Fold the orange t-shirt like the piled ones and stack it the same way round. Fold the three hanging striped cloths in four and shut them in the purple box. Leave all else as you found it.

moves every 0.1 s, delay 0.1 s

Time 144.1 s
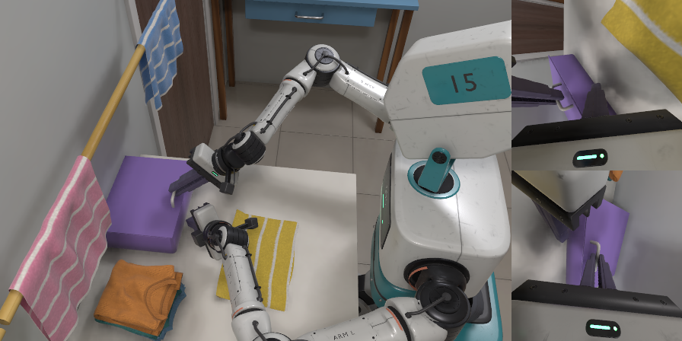C548 R450737450426567509434425509008e545677502 L460757440455561565535579450000e510702325

hold
hold
R498501502 L498500500
R499501502 L496500501
R500500502 L495500501
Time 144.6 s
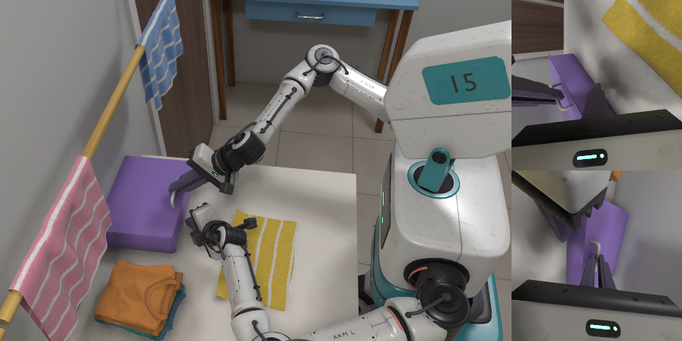C548 R450737450426567509434425509008e545677502 L459757440455561565535579450000e510702325

R500500502 L495500500
L495500500
L494500500
L493500500
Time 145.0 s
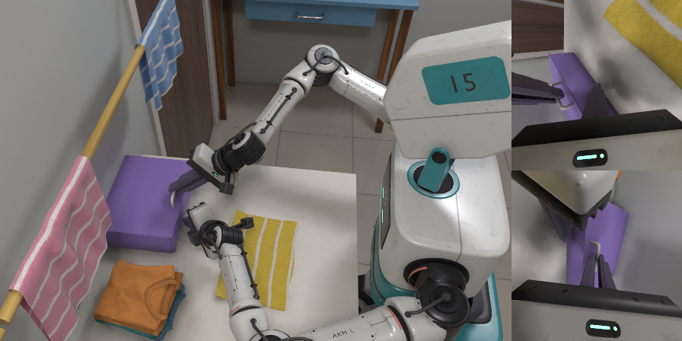C548 R450737450426566509434425509008e545678502 L457757440456562565535579449000e510702326

L492500500
hold
hold
hold
R501499501
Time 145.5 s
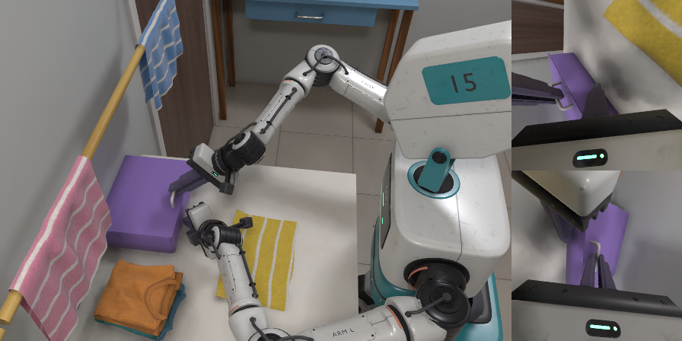C548 R450737450426566509434425509008e545678502 L457757441457562566535579449000e510701326

R501498501501500499500
R501497501501500498500
R500495501500499498500
R500494501500499498500
R500493500
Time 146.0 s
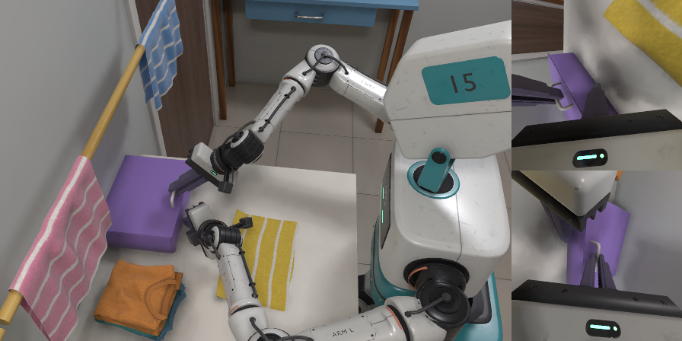C548 R450737450428569509432427509008e545677502 L457757441457562566535578449000e510701326

R499494499501500499500
R499494499500500498500
hold
hold
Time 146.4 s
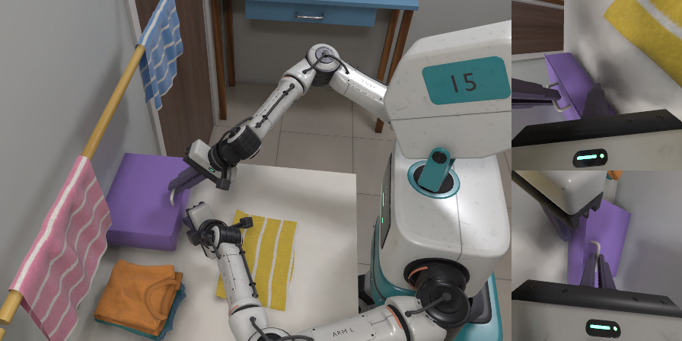C548 R450735450430571510429430509008e544676501 L458757441457562566535578449000e510701326

hold
R500499499500499502500 L495499497
R500500499500499503500 L499499497
R500502499500500503500 L503499498
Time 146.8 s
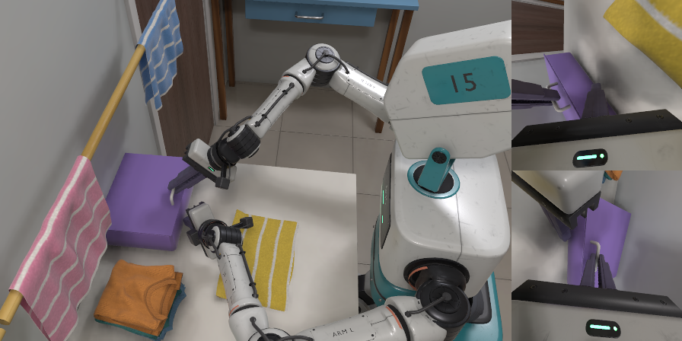C548 R450735450429570509430429509008e545676501 L458757440456562565535579449000e510702326

R501504500500500503500 L506499498500499500510
R501505500501500503500 L508496497503497499500
R501505500501499502500 L509493496506495497520
R501504500501499501500 L508489494508494495500
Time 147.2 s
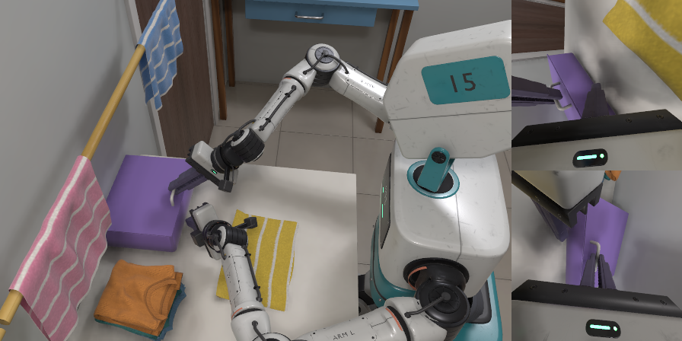C548 R450736450426567509434426509008e545677502 L461756439455560566538580453000e511703322

L507486493508494495531
R500501500501500500500 L506482491509493495500
L505480490511492494521
L504480490511492493500
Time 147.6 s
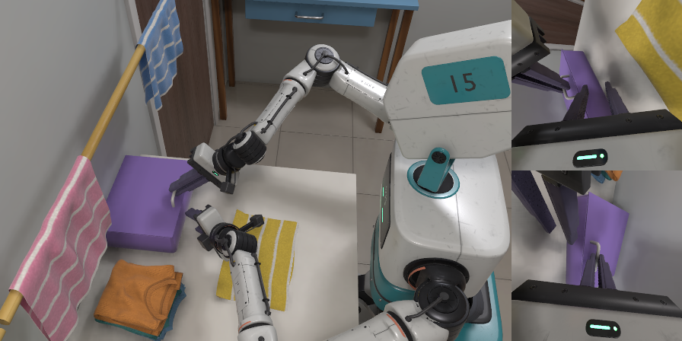C548 R450737450426566509434425509008e545678503 L464749435452555568549582469052e514706315

L502480492511492493520
L499481497510493494500
L496483500510493494518e501500498
Re500497498 L494486501509493494500e501502499
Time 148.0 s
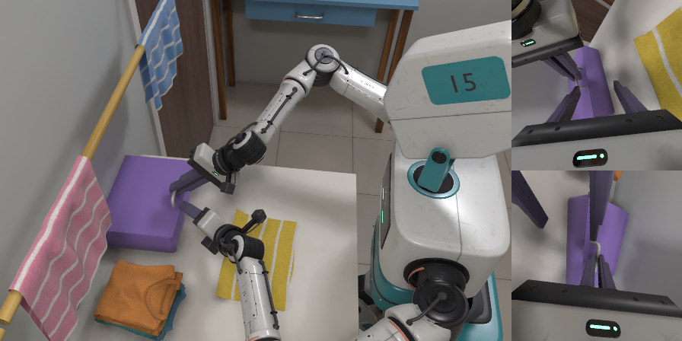C548 R450737450426566509434425509008e545678503 L464740433449548571559580489092e516707312

L492488501509493495510e500506502
L491491503508494496500
L492494506506495496500
L492496509504497498500
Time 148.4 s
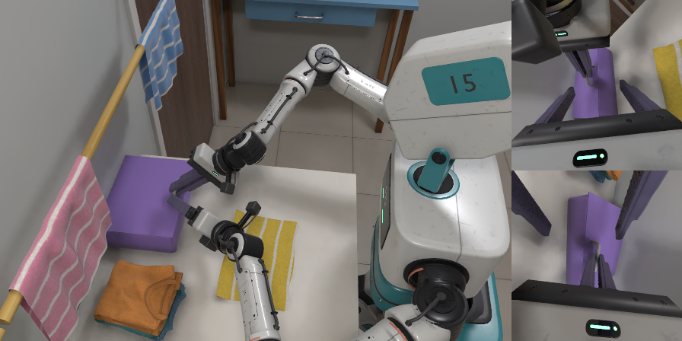C548 R450737450426566509434425509008e545677502 L460735434445543572567574506110e515710313

L491500512
L491501514
L491502515
L490502515
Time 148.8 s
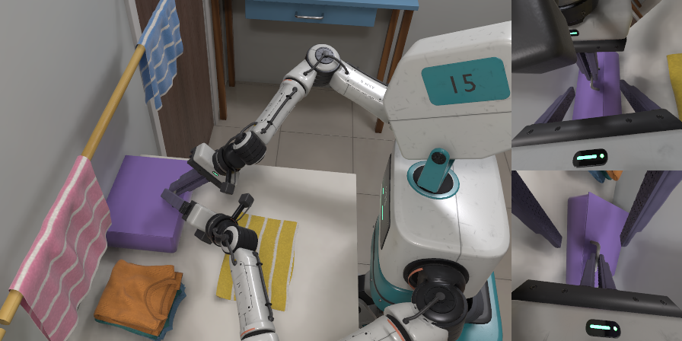C548 R450737450426566509434425509008e545677502 L456735440445542572567574508110e513711320

L490501514
L494500508
L498500502
hold
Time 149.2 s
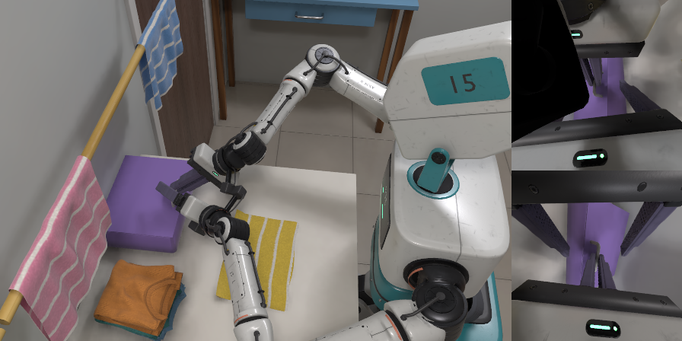C548 R450737450426566509434425509008e545677502 L453736444445542572567574508110e511711324

hold
L495500504
L490501507
L489501505
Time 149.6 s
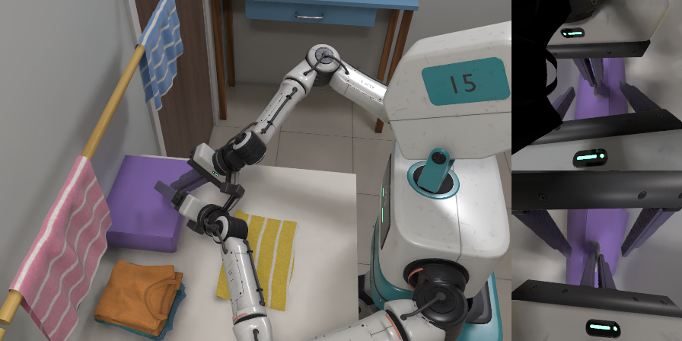C548 R450737450426566509434425509008e545677502 L451736446445542572567574508110e511710326

L491500502
hold
hold
L500500499
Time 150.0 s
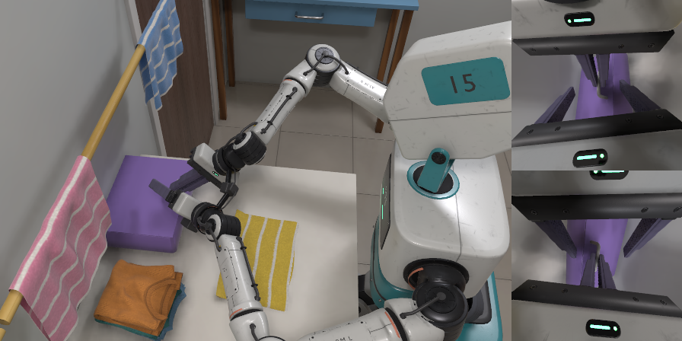C548 R450737450426566509434425509008e545677502 L449736447445542572567574508110e510710327

hold
L499500500
L498500500
L497500501
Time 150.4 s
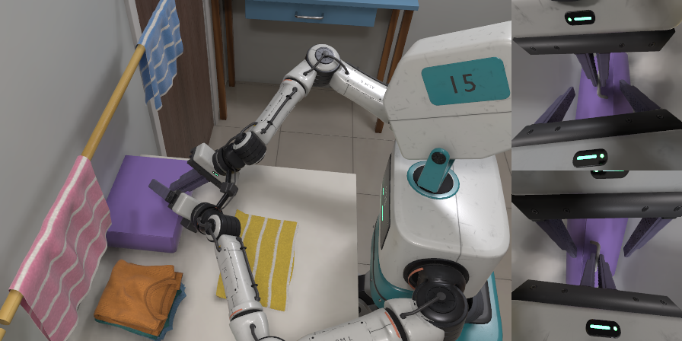C548 R450737450426566509434425509008e545677502 L448736446445542572567574508110e510710327

L495500501
L494500500
L493500500
L491499500
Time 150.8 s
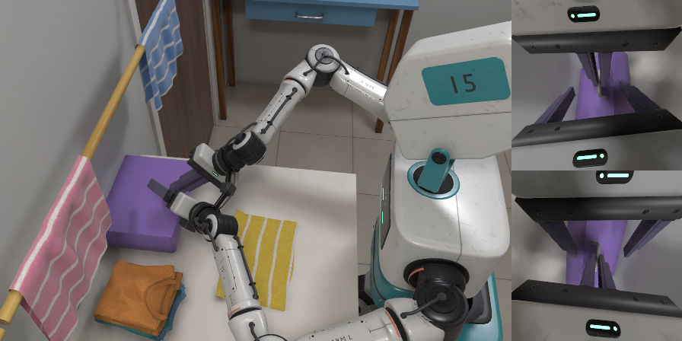C548 R450737450426566510435425509008e545677502 L448736447446543572568573507111e510709328

L490499500
hold
L490498499
hold
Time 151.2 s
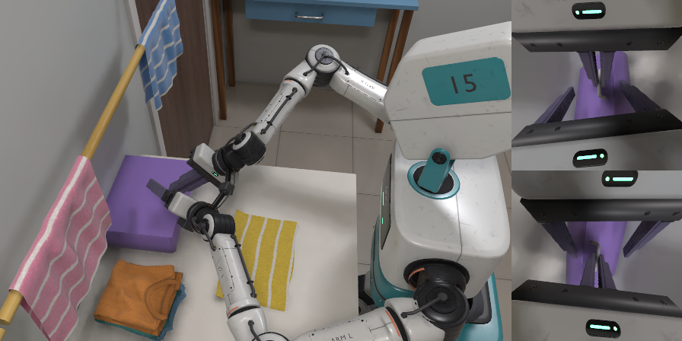C548 R450737450426566510435425509008e545677502 L447736447447544572569572506111e510708328

hold
R501499500
R500498500501499498500
R500496500
R500495500500499498500
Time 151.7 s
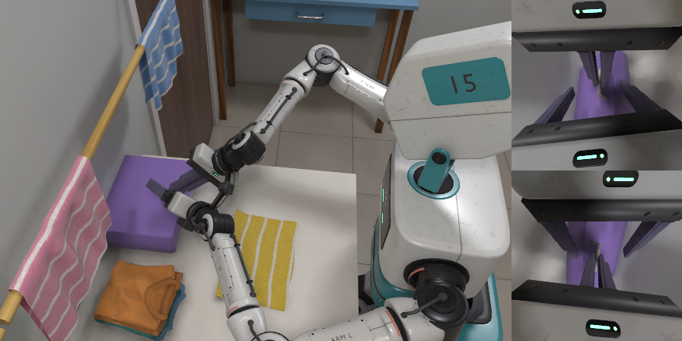C548 R450737450427567509433426509008e545677502 L447736447447545572569572506111e510708328

R500494500500500498500
R499493500501500498500
R499492500500499498500
R499491500500499498500
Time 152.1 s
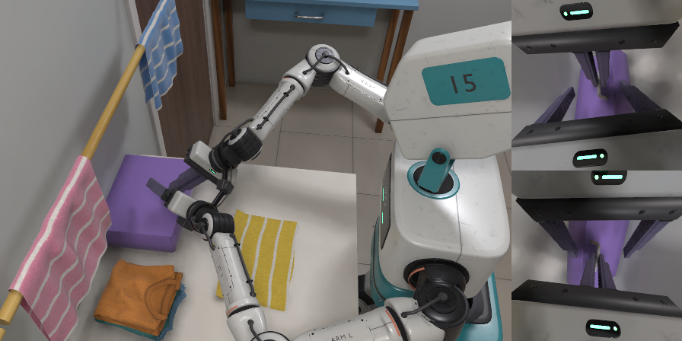C548 R450736450430571509430430509008e545676501 L448735447448544573569572506111e510707328

R498491500
R499493500501500499500
R499495500
hold
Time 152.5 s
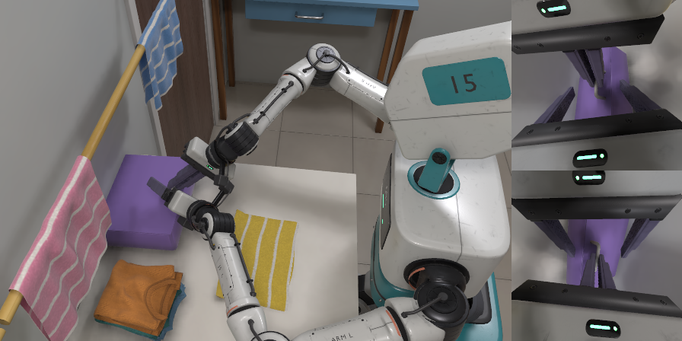C548 R449734450432573509428431510008e544675500 L448735448448544573570572506111e510708328

hold
hold
R500499500500499500500
R499497500500499499500
R499494500500499498500 L488501497
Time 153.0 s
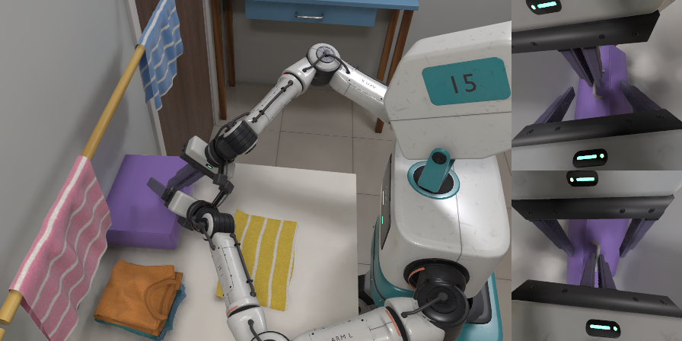C548 R449734450433574509427432510008e544675500 L448735448448544573570572506111e510708328

R498493500500500497500
R498492500500500497500
R498492500500499498500
R498493500500499498500
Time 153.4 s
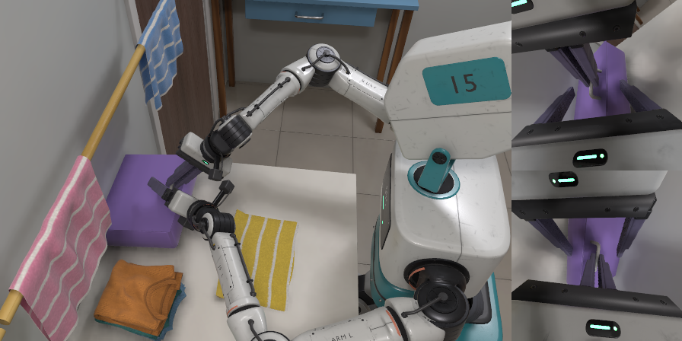C548 R449732450437577508424436510008e544675499 L448735448448544573570571506111e510707328

R497492500500500498500
R497492500500500498500
hold
hold
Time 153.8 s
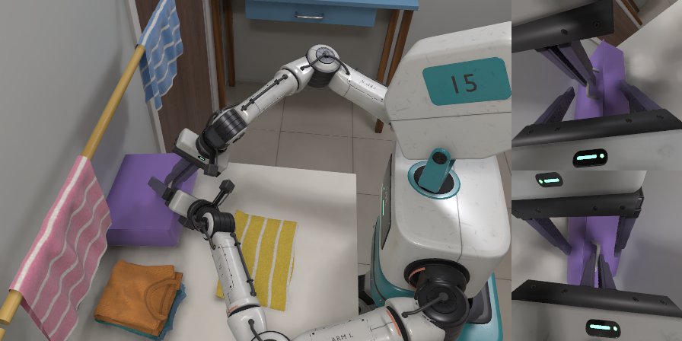C548 R449730450440580508421440511008e543674497 L449735448449544574570571506111e510707328

hold
R498496500501499500500 L483504496
L481504497
R497495500 L480504497
R497495500500500500500 L479503497
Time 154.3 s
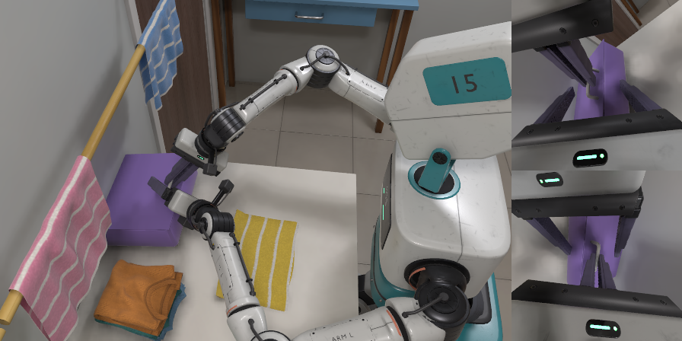C548 R448728450440580508421439511008e543674496 L448736448449546573571570505112e509707329

R500502500500499497500 L483497498
R499501500500499497500
R499500500501499497500 L483497497
R499500500 L483498497
